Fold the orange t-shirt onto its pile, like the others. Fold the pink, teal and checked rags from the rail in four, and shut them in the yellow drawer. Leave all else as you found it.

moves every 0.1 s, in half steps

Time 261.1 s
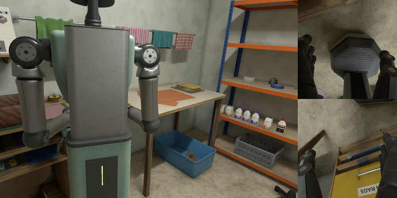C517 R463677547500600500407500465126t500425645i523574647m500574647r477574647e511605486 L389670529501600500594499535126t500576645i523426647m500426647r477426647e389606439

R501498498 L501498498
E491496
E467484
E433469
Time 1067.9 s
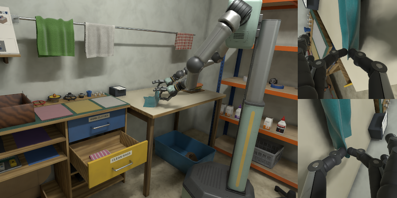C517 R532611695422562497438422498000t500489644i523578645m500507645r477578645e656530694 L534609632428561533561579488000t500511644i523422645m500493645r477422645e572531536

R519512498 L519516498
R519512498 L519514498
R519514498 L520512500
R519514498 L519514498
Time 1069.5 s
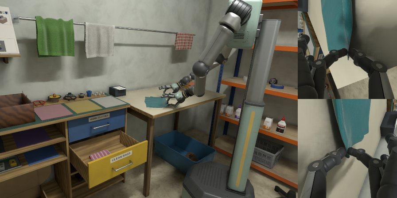C517 R548623696422562497438422498000t500489644i523578645m500507645r477578645e665532692 L550622632428561533561579488000t500511644i523422645m500493645r477422645e583537543

R519508498 L519508498
R517506499 L517506499
R514506498 L515506500
R512504497 L513504499
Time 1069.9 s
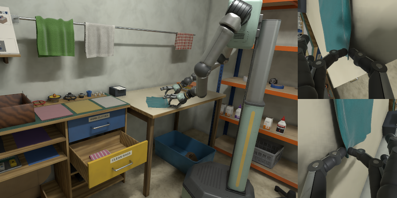C517 R552625696422562497438422498000t500489644i523578645m500507645r477578645e668532692 L554623632428561533561579488000t500511644i523422645m500493645r477422645e585538545

L507502497
hold
hold
hold
R499496498i500502499m500493497r500502499 L499496498t500494498i500498499m500507497r500498499
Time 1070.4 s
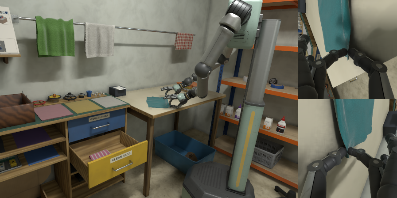C517 R553625696422562497438422498000t500489644i523578645m500507645r477578645e668532692 L554624632428561533561578488000t500511644i523422645m500493645r477422645e586539545

R499494498t500502499i500512494m500498499r500512494 Lt500498499i500488494m500502499r500488493
R499494498t500498500i500514492m500504501r500520488 L497494499t500502500i500480488m500496501r500482489
R499494498t500497501i500517490m500505502r500518488 Lt500503501i500482488m500495502r500485491
R499494498t500493501i500513491m500509502r500514489 L499494498t500506501i500487491m500491502r500487491
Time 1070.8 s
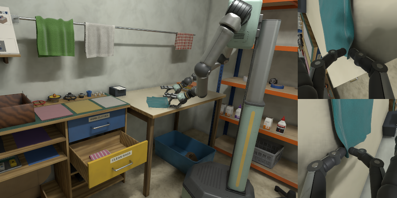C517 R552624696422562497438422498005t500488644i523594636m500511646r477596634e668532692 L554623632428561533561578488006t500513645i523404634m500489646r477405636e585538545

R499492498t500497501i500511491m500504501 Lt500503501i500492493m500496501r500490492
Rt500495500m500505500 L501494497t500505500i500495496m500495500e492496501
R502494499t500499500m500501500 L502494499t500501500m500499500
Rt500496500i500504496m500504500 Lt500504500m500496500r500499499
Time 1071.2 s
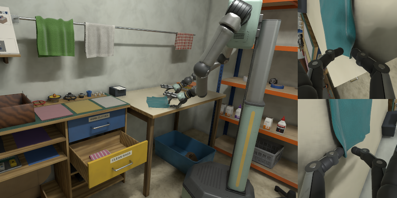C517 R552623696422562497438422498014t500484645i523599633m500515647r477602629e668531693 L554622633428561533561578488014t500517645i523397629m500485647r477397629e584538545

R502494499t500498500i500504496m500501500 L501496497t500501500m500499500
R504494498t500495500m500504500 L503494497t500505500m500496500
R507494497t500499500m500501500 L506494498t500501500m500499500
R512496497t500496500m500504500 L511496500t500504500m500496500
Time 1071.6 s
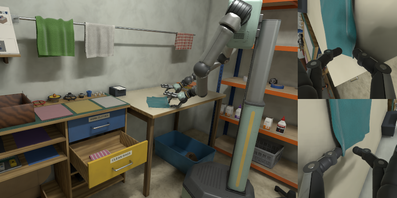C517 R553623696422562497438422498020t500480645i523598633m500518647r477602629e669531693 L555622632428561533561579488020t500519645i523397629m500482647r477398629e584538545

R516496497t500499500i500504496m500501500 L517496499t500501500m500499500
R519496498t500496500m500504500 L520496500t500504500m500496500
R519496498t500499500m500501500 L520496500t500501500m500499500
R519494498t500496500i500504496m500504500 L519496498t500504500m500496500
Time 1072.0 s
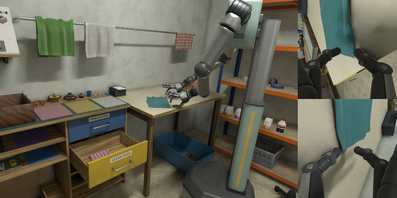C517 R557622696422562497438422498025t500478645i523598633m500521647r477602629e673530694 L559621633428561533561578488025t500522645i523397629m500479647r477398629e585538546

R519494498 L519494498t500504500
R514490498t500497500 L516490497
R512486497 L514486498
R513480499i500504496e513486516 L511482500
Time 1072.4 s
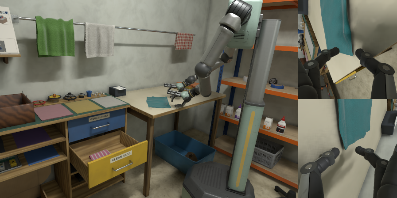C517 R559621696422562497438422498031t500475645i523598633m500524647r477602629e676529695 L561619633428561533561578488031t500525645i523397629m500476647r477398629e586539546

R513474499 L511476500
R511470500 L511472500e486492504
R510472498 L510470498e484492504
R506480498i500504496 L506480498
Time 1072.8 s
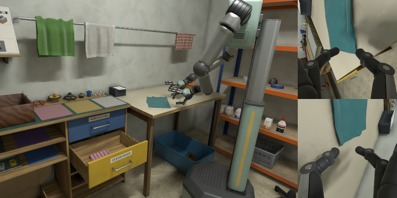C517 R562614696422562497438422498031t500475645i523598633m500524647r477602629e680525699 L564613633428561534561578488032t500526645i523397629m500476647r477398629e584537547

hold
hold
hold
R494498496501500497500i500504496 L496498500501500497500
R487496495502500495500 L485496500500500496500
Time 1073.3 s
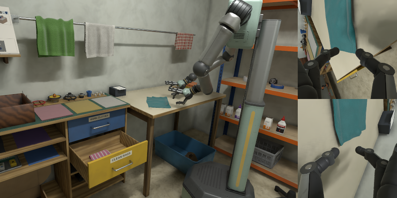C517 R562614696422562497438422498031t500475645i523597634m500524647r477602629e680525699 L564613633428561533561578488032t500526645i523397629m500476647r477398629e583537546

R477494492501500493500 L474494500499500494500
R473496492501500491500 L470494502499502492500
R473496492501500491500i500504497 L471494504500502489500
R475496491501500491500 L470496502500500489500
